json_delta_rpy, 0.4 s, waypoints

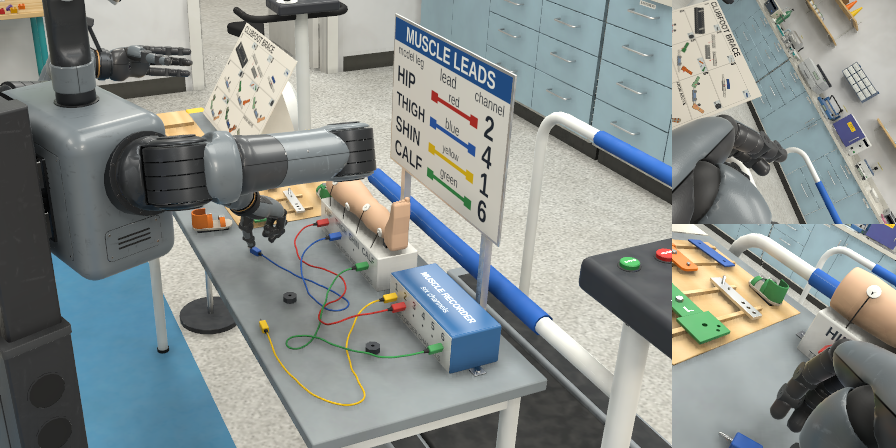R 469 98 48, 6 21 -98, 100 0 6, 29, tips 16 24 123, 26 69 124, 6 70 125, -13 40 67. L 441 331 390, 60 -80 -2, -78 -59 21, 96, tips 17 13 122, 29 -106 123, 6 -107 125, -18 -107 121. Base. Camera -548 -1249 941, 60 66 -46, 74 -67 0

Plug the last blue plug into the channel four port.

{"right": {"position": {"x": 1.2, "y": 15.0, "z": -33.4}, "rotation": {"roll": -1.0, "pitch": -0.3, "yaw": -0.6}, "thumb": {"thumb_x": 0.1, "thumb_y": 0.3, "thumb_z": 0.0}, "index": {"index_x": -0.3, "index_y": 0.1, "index_z": 0.0}, "middle": {"middle_x": 0.0, "middle_y": 0.1, "middle_z": 0.0}, "ring": {"ring_x": -0.1, "ring_y": -0.1, "ring_z": -0.3}}, "left": {"position": {"x": -0.1, "y": -0.2, "z": 0.1}}, "base": {"forward": 0.2, "left": 0.0, "turn_left": 0.0}}
